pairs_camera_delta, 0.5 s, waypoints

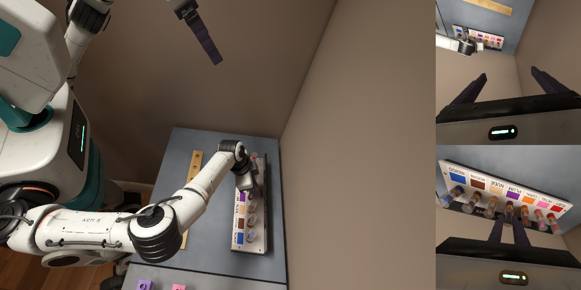R 135 161 840, 38 56 74, -4 -79 62, 24. L -23 -261 596, 44 44 78, -28 -76 59, 128. Base. Camera 858, 5 -62 -79

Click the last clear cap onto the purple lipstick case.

R: position x=-1 y=+19 z=+23 rotation rx=+0.1 ry=+0.0 rz=+0.1 grip=-24 | L: position x=+0 y=+0 z=+0
